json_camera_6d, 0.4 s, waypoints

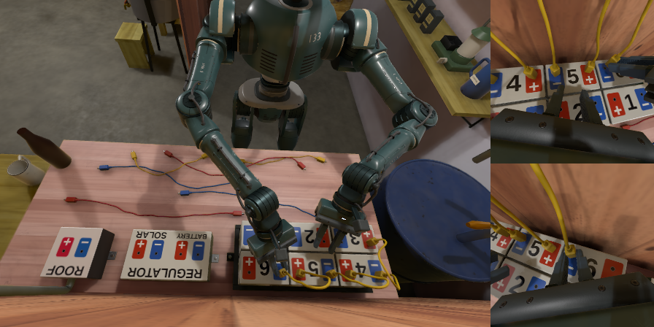R 90 272 578, 26 88 40, -87 39 -29, 16. L 213 221 597, -27 89 36, -93 -34 13, 31. Base. Camera 836, 6 -49 -87
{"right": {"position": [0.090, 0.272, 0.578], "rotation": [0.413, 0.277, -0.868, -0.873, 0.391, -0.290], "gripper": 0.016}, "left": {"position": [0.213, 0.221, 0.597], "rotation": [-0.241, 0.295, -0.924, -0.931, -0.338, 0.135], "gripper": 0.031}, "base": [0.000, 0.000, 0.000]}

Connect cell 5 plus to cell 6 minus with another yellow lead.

{"right": {"position": [0.088, 0.278, 0.594], "rotation": [0.415, 0.273, -0.868, -0.869, 0.401, -0.289], "gripper": 0.000}, "left": {"position": [0.213, 0.221, 0.597], "rotation": [-0.237, 0.300, -0.924, -0.931, -0.340, 0.129], "gripper": 0.031}, "base": [0.000, 0.000, 0.000]}
